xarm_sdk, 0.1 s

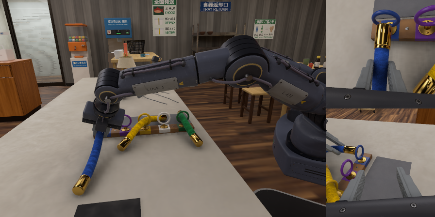R 707 269 125, 45 80 -40, 87 -49 0, 54. L 669 514 56, 56 -23 -80, -72 -62 -32, 23. Camera 184 909 341, 49 -80 -33, -86 -52 -2
right.set_servo_cartesian([706.9, 269.1, 125.5, 179.5, -66.6, 61.1])
right.set_gripper_position(416)
left.set_servo_cartesian([669.3, 513.7, 55.7, -158.1, -30.7, -61.0])
left.set_gripper_position(179)

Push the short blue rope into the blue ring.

right.set_servo_cartesian([706.9, 269.1, 125.3, 179.5, -66.6, 61.1])
left.set_servo_cartesian([674.5, 505.5, 57.9, -158.4, -30.4, -60.4])
left.set_gripper_position(0)
